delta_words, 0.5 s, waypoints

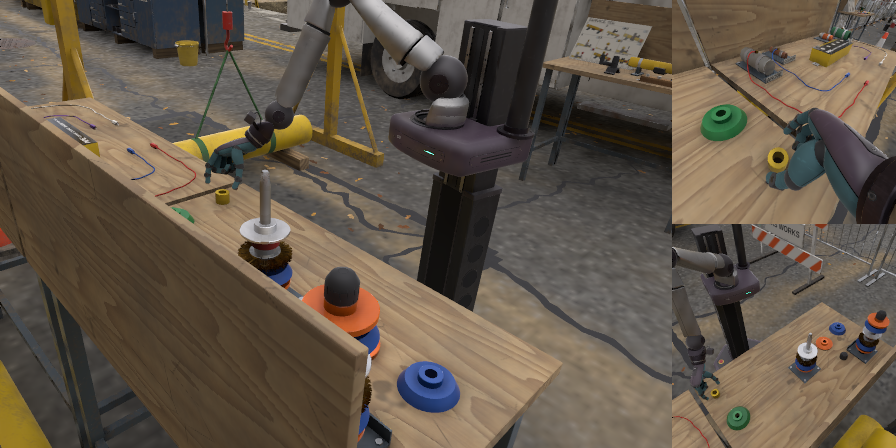R -271 596 1284, -17 87 -47, -94 0 35, 45, tips 15 5 124, 15 88 125, 6 44 74, -10 40 66, -22 39 59. Base. Camera 653, 3 48 88, 100 -6 0

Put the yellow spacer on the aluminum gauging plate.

R left 1 down 6 away 1 cw 1 open 1t500500500i500500500m500500500r500500500l500500500 B500500500
